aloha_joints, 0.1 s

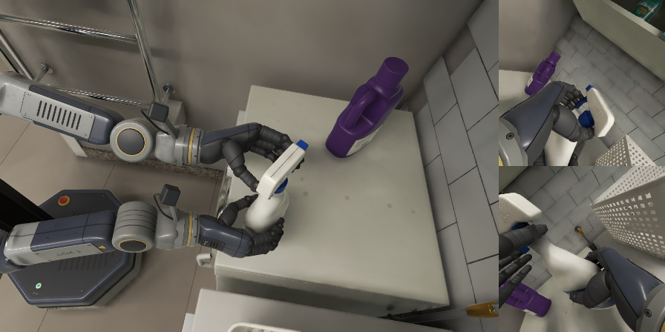R joints 18 29 -22 75 2 -24 89, 725 -197 170, 76 60 -26, 62 -78 0, 50, tips 15 13 124, 21 77 125, 4 78 125, -13 79 121, -28 79 109. L joints -60 83 101 44 -45 13 33, 732 -182 297, 72 -67 -16, -69 -71 -11, 59, tips 15 -8 125, 21 -83 125, 4 -81 126, -12 -76 122, -28 -77 109. Torso joints 630. Camera 635 -408 697, 10 51 -85, 100 -5 9
[-1.050, 1.456, 1.755, 0.770, -0.783, 0.223, 0.574, 0.61, 0.015, -0.008, 0.125, 0.021, -0.083, 0.125, 0.004, -0.081, 0.126, -0.012, -0.076, 0.122, -0.028, -0.077, 0.109, 0.309, 0.511, -0.385, 1.305, 0.036, -0.416, 1.560, 0.52, 0.015, 0.013, 0.124, 0.021, 0.077, 0.125, 0.004, 0.078, 0.125, -0.013, 0.079, 0.121, -0.028, 0.079, 0.109, 0.630]

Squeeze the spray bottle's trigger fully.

[-1.055, 1.457, 1.757, 0.771, -0.782, 0.225, 0.572, 0.22, 0.017, -0.044, 0.118, 0.020, -0.065, 0.123, 0.004, -0.074, 0.123, -0.012, -0.078, 0.122, -0.027, -0.080, 0.109, 0.310, 0.512, -0.386, 1.311, 0.037, -0.422, 1.560, 0.36, 0.018, 0.063, 0.106, 0.020, 0.053, 0.119, 0.004, 0.064, 0.122, -0.013, 0.073, 0.121, -0.027, 0.075, 0.109, 0.630]
